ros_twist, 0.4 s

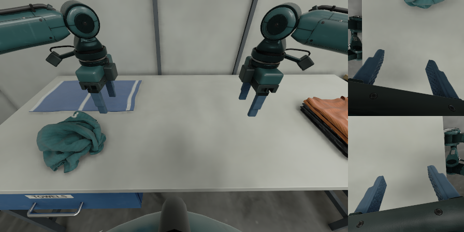R 471 -217 1061, -1 0 -100, -100 1 1, 70. L 482 200 1064, 1 3 -100, 100 -2 1, 70. Base. Head 0 42. Camera 113 0 1335, 74 0 -67, 0 -100 0

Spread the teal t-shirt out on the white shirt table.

right_twist: {linear: {x: 0.000, y: 0.000, z: 0.000}, angular: {x: 0.00, y: 0.00, z: 0.00}}
right_gripper: {position: 0.070}
left_twist: {linear: {x: 0.000, y: 0.000, z: 0.000}, angular: {x: 0.00, y: 0.00, z: 0.00}}
left_gripper: {position: 0.070}
cmd_vel: {linear: {x: -0.030, y: 0.162}, angular: {z: -0.001}}
head: {pan: 0.00, tilt: 0.00}
